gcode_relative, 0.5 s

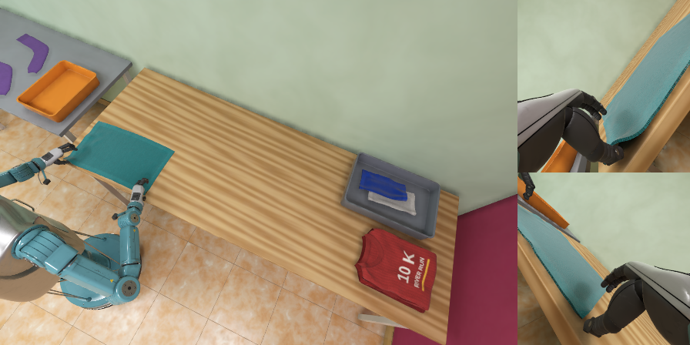R 457 -241 42, 47 19 -86, 80 33 50, 65, tips 15 7 125, 21 87 125, 4 87 125. L 456 209 41, 52 6 -85, -84 19 -51, 65, tips 15 -7 124, 21 -87 125, 4 -87 125. Base. Camera 206 -881 1296, 43 12 -90, 41 -91 8

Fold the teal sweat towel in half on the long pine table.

T1 G91 G1 X-9.3 Y-1.1 Z0.0 A-0.4 B0.9 C0.0 S65.1
T2 G91 G1 X-9.1 Y1.3 Z-0.4 A-1.5 B1.7 C-1.0 S64.9
